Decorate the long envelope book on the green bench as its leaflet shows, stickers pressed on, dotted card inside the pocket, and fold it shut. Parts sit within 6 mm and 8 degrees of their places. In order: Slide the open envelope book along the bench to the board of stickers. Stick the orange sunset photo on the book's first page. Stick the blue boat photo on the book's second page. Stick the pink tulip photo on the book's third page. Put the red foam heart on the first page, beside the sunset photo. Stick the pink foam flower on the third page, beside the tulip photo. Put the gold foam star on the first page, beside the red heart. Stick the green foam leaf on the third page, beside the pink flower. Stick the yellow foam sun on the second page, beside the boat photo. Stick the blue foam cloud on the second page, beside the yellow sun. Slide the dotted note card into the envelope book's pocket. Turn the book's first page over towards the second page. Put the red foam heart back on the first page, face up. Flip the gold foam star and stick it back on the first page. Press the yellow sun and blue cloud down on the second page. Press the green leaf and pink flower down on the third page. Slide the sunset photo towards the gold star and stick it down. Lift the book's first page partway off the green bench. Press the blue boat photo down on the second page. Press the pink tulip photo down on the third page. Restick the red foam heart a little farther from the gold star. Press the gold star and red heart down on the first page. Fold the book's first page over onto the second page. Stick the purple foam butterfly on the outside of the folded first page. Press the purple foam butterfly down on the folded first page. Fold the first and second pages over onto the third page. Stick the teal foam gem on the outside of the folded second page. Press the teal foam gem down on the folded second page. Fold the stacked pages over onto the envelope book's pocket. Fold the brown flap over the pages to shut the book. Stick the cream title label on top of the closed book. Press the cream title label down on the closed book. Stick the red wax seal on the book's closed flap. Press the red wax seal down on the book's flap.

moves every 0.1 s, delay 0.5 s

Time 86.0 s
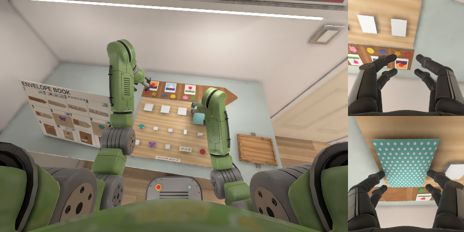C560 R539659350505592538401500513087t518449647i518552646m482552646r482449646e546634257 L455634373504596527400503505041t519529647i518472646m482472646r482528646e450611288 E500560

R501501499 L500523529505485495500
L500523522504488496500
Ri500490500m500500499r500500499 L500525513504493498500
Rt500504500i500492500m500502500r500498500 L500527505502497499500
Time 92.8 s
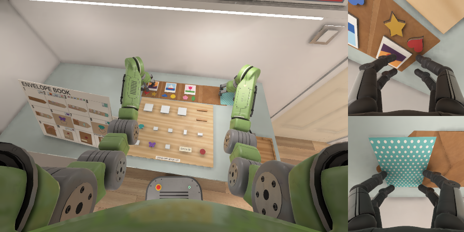C560 R583663386504592538401500510076t518452646i518544646m482537646r482464646e561623290 L454662400502592540410518461040t518528647i518472646m482472646r482528646e451617300 E500560

Ri500491499m500500501r500500499
Rt500505500i500492499m500502500r500498500
Rt500504500i500493500m500503500r500497500 Lt500503500
Ri500494500m500503500r500497501
Rt500502500i500497500m500505500r500495501
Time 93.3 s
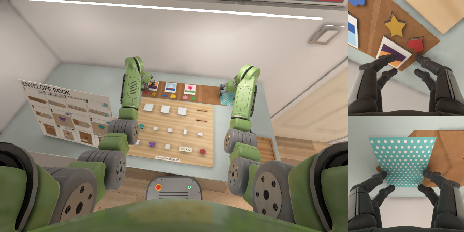C560 R584663387504592538401500511076t518452646i518544646m482535646r482466646e561623290 L454662401501592539410518461040t518528647i518472646m482472646r482528646e451617300 E500560

Rt500499500i500503500m500510500r500490500 Lt501503501
Rt500497500i500507500m500512500r500487500
Ri500508500m500510500r500489500
Ri500507500
Ri500505500
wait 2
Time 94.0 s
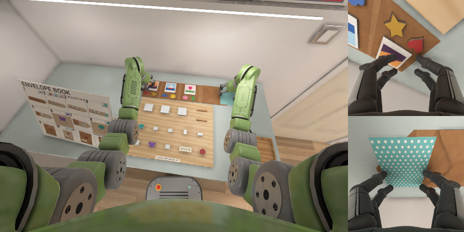C560 R584663387504592538401500511077t518452646i518544646m482541646r482460647e561623290 L454662400502592539410518461040t518528646i518472646m482472646r482528646e450617300 E500560

hold
hold
R501499501501503502500
R502498502502507505500 Lt501503502
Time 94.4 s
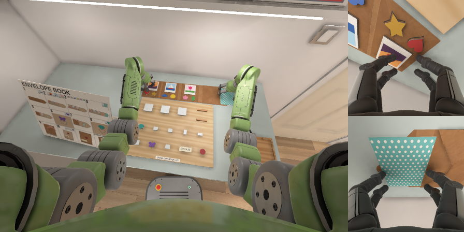C560 R584663387504592538401500511088t518449646i518553646m482551646r482449647e561623290 L454662400502592540410518461040t518528646i518472646m482472646r482528646e450617299 E500560

R504496503503511508500i500499500
R504496504504514510500i500498500
R505496504504515510500 Lt500504501
R504497504503513509500t501501500
R502498503502510507500
R500499502502506505500
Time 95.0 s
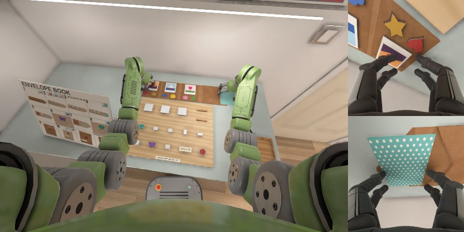C560 R584663387503592539401496516088t518449646i518553646m482551646r482449647e561623290 L454662400502592540410518461040t519528646i518472646m482472646r482528646e451617299 E500560

R496500501501503503500
R493501500t501502501
R490501500
R489501500
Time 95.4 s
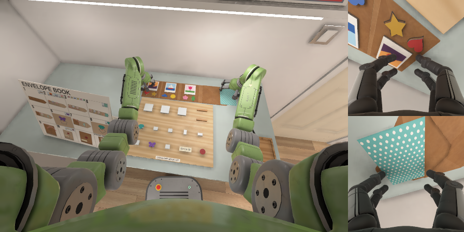C560 R586661389499590544409481536088t518448646i518552646m482551646r482449647e563622291 L454662401502592540410518461040t518528647i518472646m482472646r482528646e450617300 E500560

R488502501t500502500 Lt501503501
R488502501t500502500
hold
R496502500t500502500
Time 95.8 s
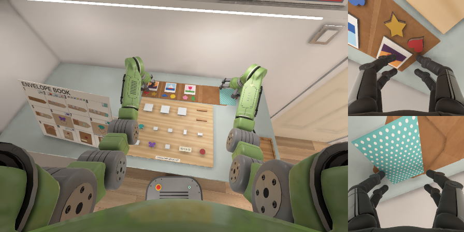C560 R585660390498589545411477540088t519448647i518551646m482551646r482449647e563623291 L454662401502592540410518461041t518528647i518472646m482472646r482528646e450617300 E500560

hold
Rt500503500
R497501500
R494501501
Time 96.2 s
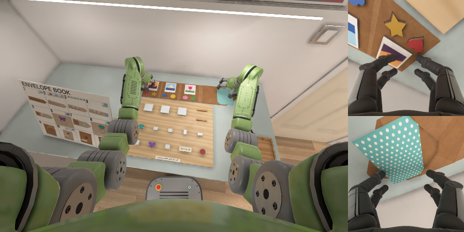C560 R581660390498589545411478540087t519449647i518551646m482551646r482449647e561623291 L454662401502592540410518461040t518528647i518472646m482472646r482528646e451617300 E500560

R489501502
R483501502
R477501502
R474501503t501501501 Lt500503500
R474501503
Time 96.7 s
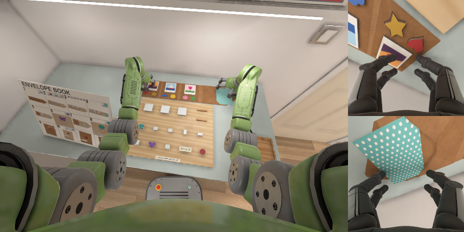C560 R580660391498589545411478540086t518449646i518551646m482551646r482449647e561623291 L454662401502592540410518461040t519528647i518472646m482472646r482528646e450617300 E500560

R474501502t501500501
R475501502 Lt501503501
R479501502t500501500
R484502501
